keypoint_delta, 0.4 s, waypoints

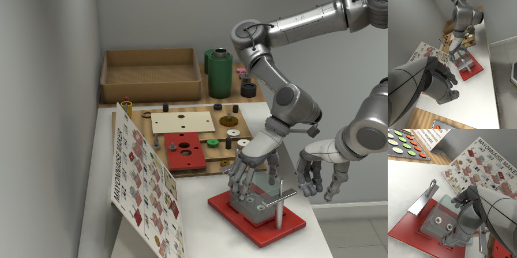R 160 833 1188, -1 100 -3, -83 -2 -55, 89, tips 10 -1 134, 25 108 136, 7 99 135, -11 104 132. L 260 677 955, 0 100 -1, 60 0 -80, 14, tips 16 -35 134, 25 -66 135, 6 -66 135, -11 -66 131. Base. Camera 925, 0 49 87, 100 0 0

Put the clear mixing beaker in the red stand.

R509505500477502490501496507t501554493i498470503m500490499r500501500 L500500500503500496497500504t500500500i500500500m500500500r500500500 B500500500
